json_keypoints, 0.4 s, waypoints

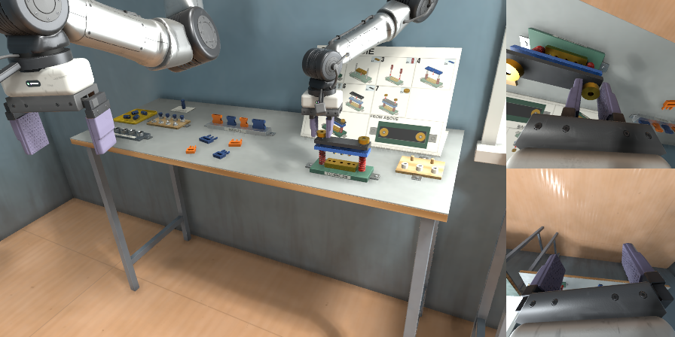R 547 -257 1118, 0 0 -100, 0 -100 0, 94. L 29 78 913, 0 0 -100, -22 -98 0, 27. Base. Camera 968 80 1304, -87 -18 -47, -16 98 -8
{"right": {"points": [546.6, -256.8, 1238.4, 546.6, -199.8, 1118.4, 546.6, -313.8, 1118.4]}, "left": {"points": [28.3, 78.2, 1032.7, 23.5, 55.3, 912.6, 33.7, 101.7, 912.8]}, "base": [0.0, 0.0, 0.000]}

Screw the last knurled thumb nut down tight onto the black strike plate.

{"left": {"points": [28.3, 77.9, 1032.7, 25.9, 68.6, 912.6, 31.3, 87.9, 912.7]}, "base": [0.1, 0.0, 0.000]}
